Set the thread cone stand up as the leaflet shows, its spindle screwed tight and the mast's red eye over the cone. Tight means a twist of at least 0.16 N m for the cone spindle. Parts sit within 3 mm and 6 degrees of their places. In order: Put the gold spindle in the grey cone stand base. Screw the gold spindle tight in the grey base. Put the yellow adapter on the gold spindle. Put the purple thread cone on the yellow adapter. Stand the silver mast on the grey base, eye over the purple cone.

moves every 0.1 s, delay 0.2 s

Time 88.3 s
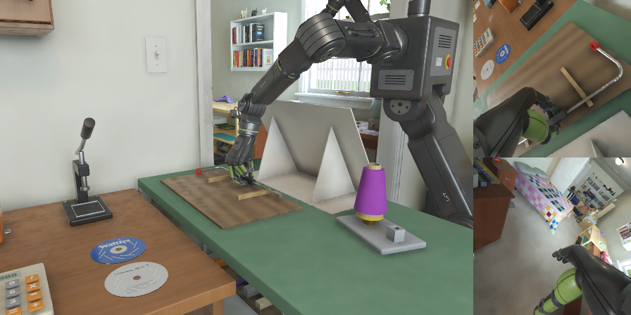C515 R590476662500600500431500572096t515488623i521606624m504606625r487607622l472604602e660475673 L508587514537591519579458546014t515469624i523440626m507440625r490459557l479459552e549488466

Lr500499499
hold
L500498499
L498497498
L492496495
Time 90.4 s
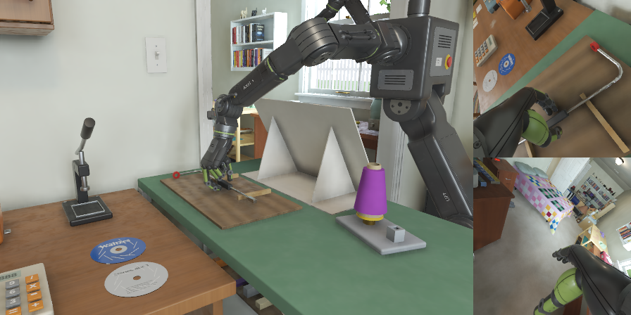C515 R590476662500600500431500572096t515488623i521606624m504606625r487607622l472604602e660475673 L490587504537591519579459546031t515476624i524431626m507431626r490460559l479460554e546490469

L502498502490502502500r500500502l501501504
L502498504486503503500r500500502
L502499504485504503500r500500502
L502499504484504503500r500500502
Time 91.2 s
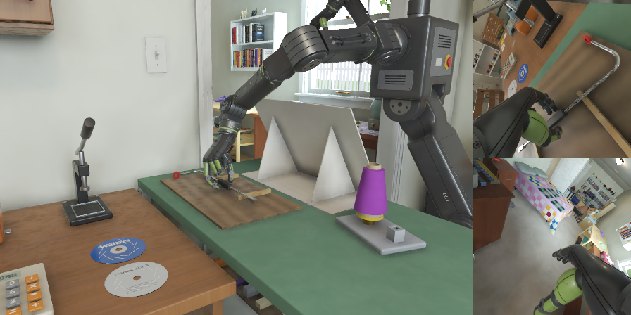C515 R590476662500600500431500572096t515488623i521606624m504606625r487607622l472604602e660475673 L490587505531594488584479549030t515476624i524430626m507430626r490460565l479461559e541493474

L502499501
hold
L502499500
hold
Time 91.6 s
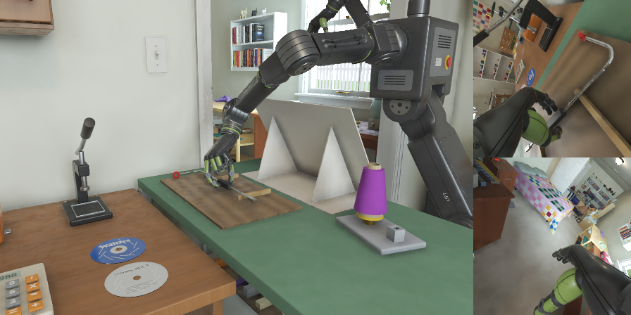C515 R590476662500600500431500572096t515488623i521606624m504606625r487607622l472604602e660475673 L490587505527592472587490549030t515476624i524430626m507430626r490460566l479461559e538495479

Lt500495500i500506500m500506500
L501500500
Lt500495500i500506500m500506500
Lt500496500i500506500m500506500
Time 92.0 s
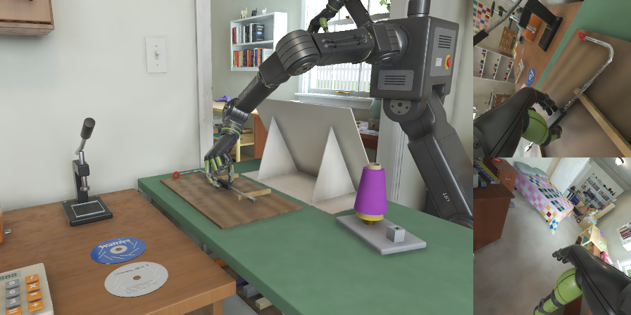C515 R590476662500600500431500572096t515488623i521606624m504606625r487607622l472604602e660475673 L491587505527592472587490549025t515473624i524433626m507433626r490460566l479461559e538495479

Lt500496500i500506500m500506500
Lt500496500i500507499m500506499
Lt500499500i500502499m499502499
L501496500t501495499i499503499m499502499
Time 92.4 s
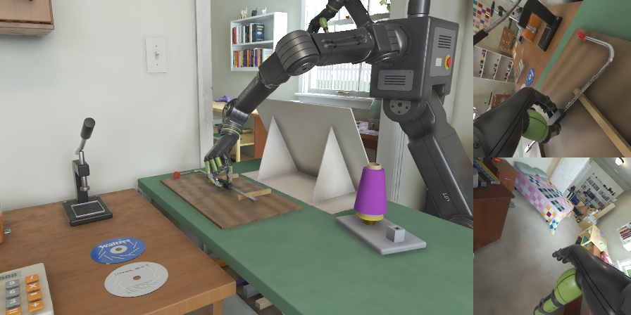C515 R590476662500600500431500572096t515488623i521606624m504606625r487607622l472604602e660475673 L490588505527592472587489549014t515469624i524439626m507440626r490460566l479461559e538495480

L500491499t501490497i499504498m499504498r500500497l500499498
L499482498t501488496i499506498m500505498l501500497
L497472497501501499500r500500497l501500497
L497467496504503498500t501489497i499507498m500506498r500500497l501500498
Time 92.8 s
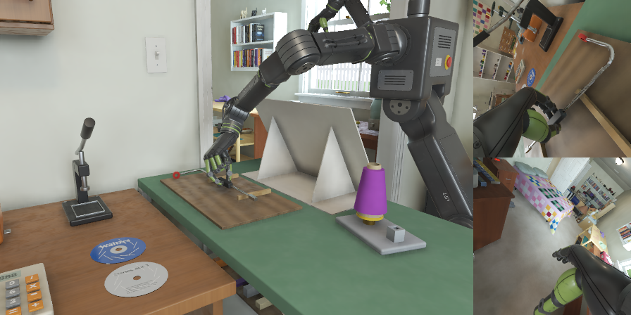C515 R590476662500600500431500572096t515488623i521606624m504606625r487607622l472604602e660475673 L490585505527592472587490549012t515468624i524441625m506441626r490460564l479461558e538495479

L497469496508507497500r500500497l500500498
L498472496512509496500r500500497l500500498
L498473497513510495500
L498473497513510495500r500499497l500499498
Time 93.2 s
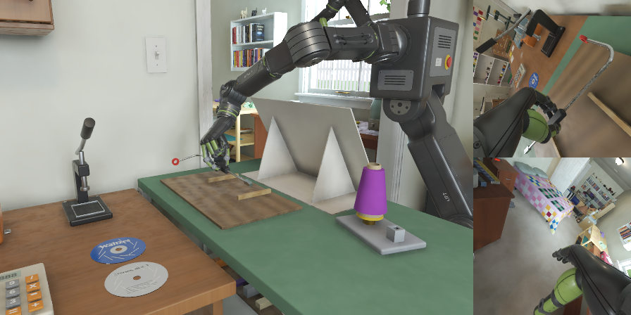C515 R590476662500600500431500572096t515488623i521606624m504606625r487607622l472604602e660475673 L488573503529593478589482541011t515468624i524441626m507441626r490460561l479461555e543491472

L498473497513510496500
L498473497513510496500
L499474497513511496500r500499499l500499499
L499474498513511496500
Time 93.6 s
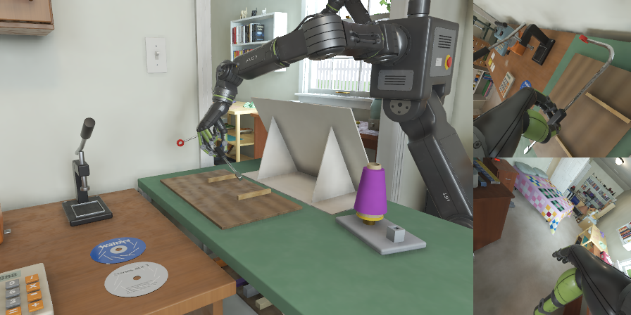C515 R590476662500600500431500572096t515488623i521606624m504606625r487607622l472604602e660475673 L487562502534594491592469523011t515468624i524441626m507441626r490459558l479460553e550487464

L499475498513510495500
L499476498513510495500t500489497r499499499l500499499
L499477497513510496500
L500478498513510496500
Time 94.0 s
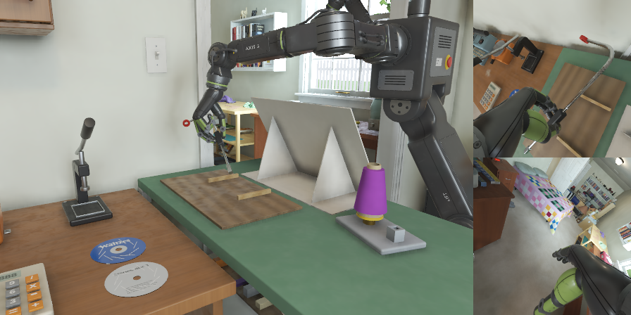C515 R590476662500600500431500572096t515488623i521606624m504606625r487607622l472604602e660476673 L486552502541591503591459501011t515468624i524441626m507441626r490459557l478459552e554486461

L500481498513510496500
L500486499512509496500
L500491500509507497500
L501495500505505498500
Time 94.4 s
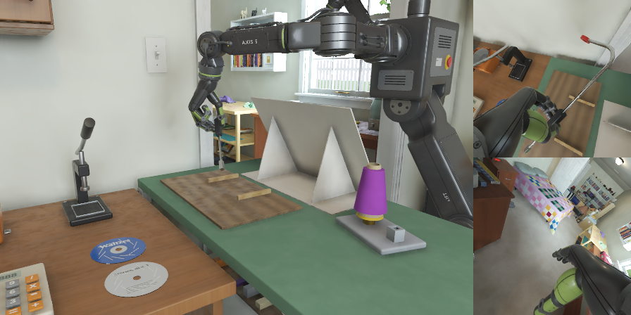C515 R590476662500600500431500572096t515488623i521606624m504606625r487607622l472604602e660476673 L486544501547587512588455482011t515468624i524442626m507441626r490458556l478458551e555486460

hold
L502498500501500500500
hold
hold
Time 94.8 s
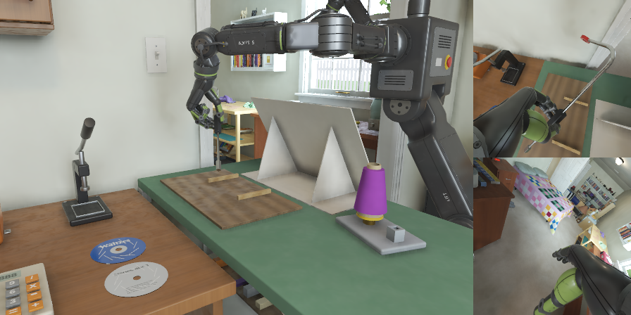C515 R590476662500600500431500572096t515488623i521606624m504606625r487607622l472604602e660476673 L486542501551584517584454472011t514468624i524442626m507441626r490458556l478458551e553487461

B498500500
B493502500
B485504501
B476506501
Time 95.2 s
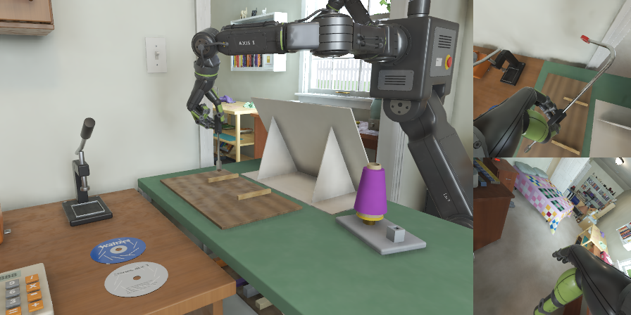C515 R590476662500600500431500572096t515488623i521606624m504606625r487607622l472604602e660476673 L486542501551584517584454472011t514468624i524442626m507441626r490458556l478458551e554487461

B468507501
B460509502
B454510502
B448512502
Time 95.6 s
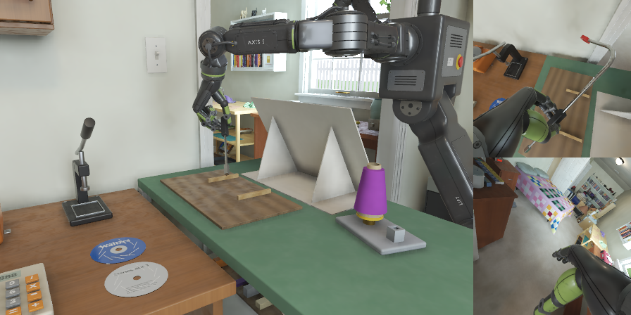C515 R596476651500600500431500572096t515488623i521606624m504606625r487607622l472604602e665475665 L492542490551584517584454472011t514468624i524442626m507441626r490458556l478458551e560487452

B443513502
B439514503
B436514503
Lt502489497r500499499 B434515503
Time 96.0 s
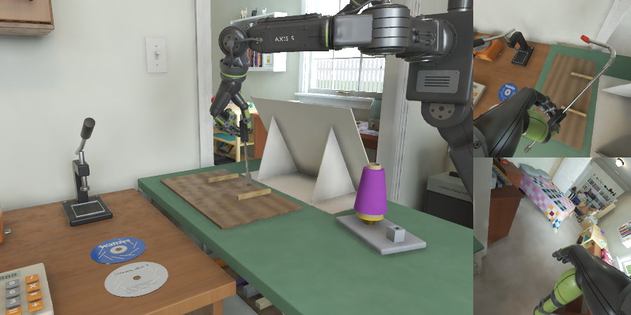C515 R608476630500600500430500572096t515488623i521606624m504606625r487607622l472604602e676475645 L505542469551584517585454473011t514468624i524442626m507441626r490458556l478458551e572487432

B432516503
B432516503
B433515503
B434515503
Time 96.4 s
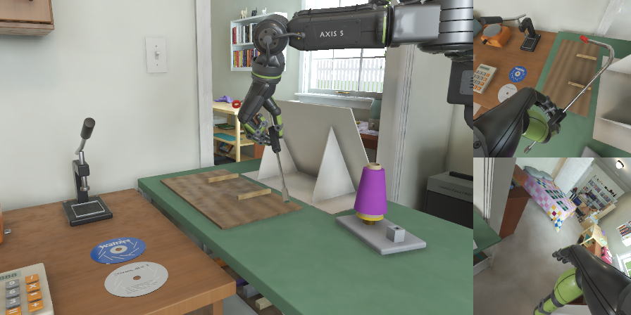C515 R621476607500600500430500571096t515488623i521606624m504606625r487607622l472604602e691475620 L519542445551584518585454473011t515468624i524442626m507441626r490457556l478458551e588487406

B437515503
B441514502
B445512502
B451511502
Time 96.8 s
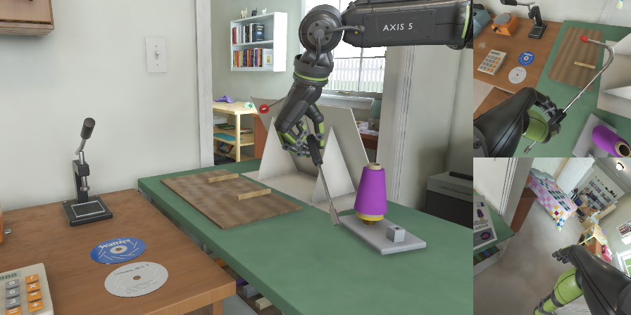C515 R638476579500600500429500570096t515488623i521606624m504606625r487607622l472604602e705476595 L538542415551584519585454474011t515468624i524442626m507441626r490457556l478458551e605487380

B457510502
B464508502
B471506501
B480505501
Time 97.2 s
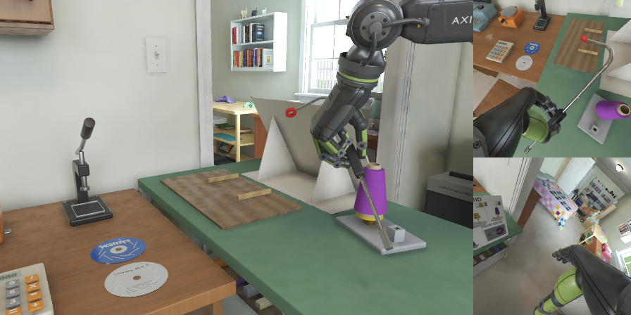C515 R649476560500600500428500570096t515488623i521606624m504606625r487607622l472604602e717476577 L550542397551584519585454475011t515468624i524442626m507441626r490457556l478458551e617487361

B488503500
hold
hold
hold
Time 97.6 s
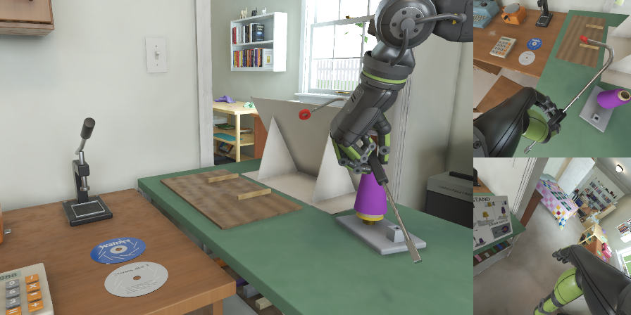C515 R653476553500600501428500570096t515488623i521606624m504606625r487607622l472604602e722476568 L554542389551584519585454475011t515468624i524442626m507441626r490457556l478458551e623487352

hold
hold
hold
hold
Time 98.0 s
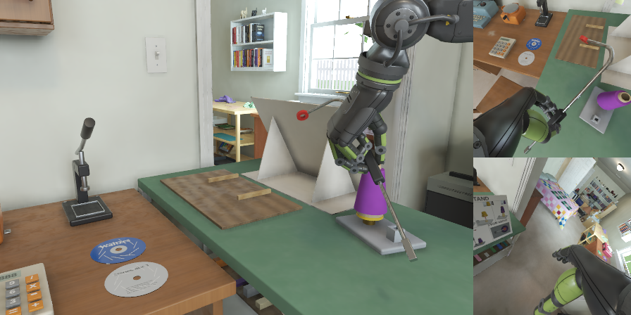C515 R652476555500600500428500570096t515488623i521606624m504606625r487607622l472604602e722476568 L553542391551584519585454475011t515468624i524442626m507441626r490457556l478458551e623487353

hold
hold
hold
R502499500
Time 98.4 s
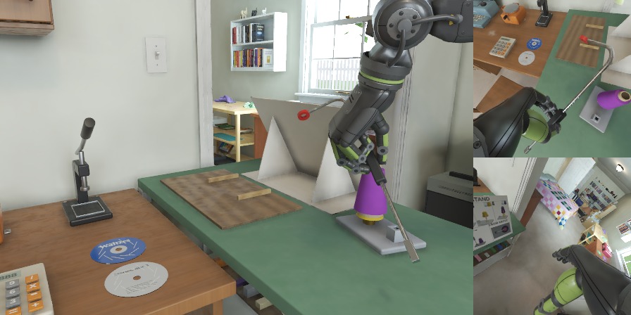C515 R653476554500600500428500570096t515488623i521606624m504606625r487607622l472604602e722475568 L554542390551584519585454475011t515468624i524442626m507441626r490457556l478458551e623487352

Re498500499 Le499494501
L502497499
Le499493502
hold
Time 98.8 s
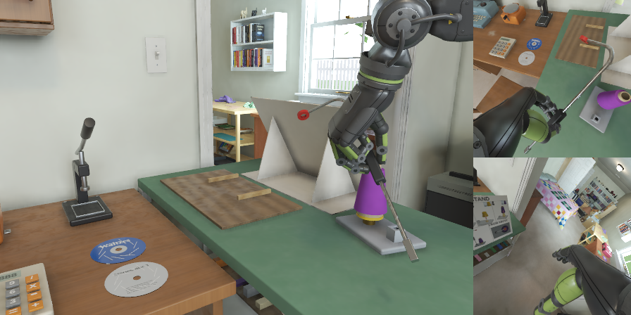C515 R653476554500600500428500570096t515488623i521606624m504606625r487607622l472604602e722476568 L554542390551584519585454475011t515468624i524442626m507441626r490457556l478458551e623486352

L501498500e499493502
Le497491503
L501498500
Le499494502
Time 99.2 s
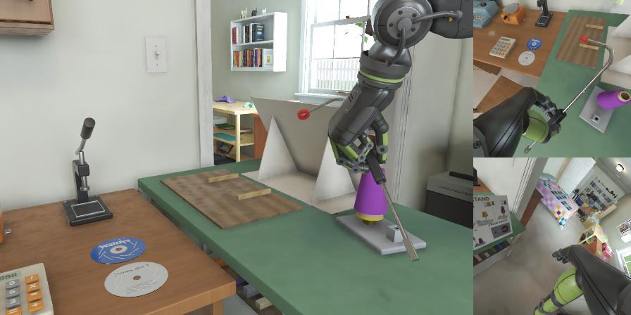C515 R653476554500600500428500570096t515488623i521606624m504606625r487607622l472604602e722476568 L554542390551584519585454475011t515468624i524442626m507441626r490457556l478458551e623483353

L502496501501501501500
L502495501503503500500
L503492503507505498500
L506491505509506497500
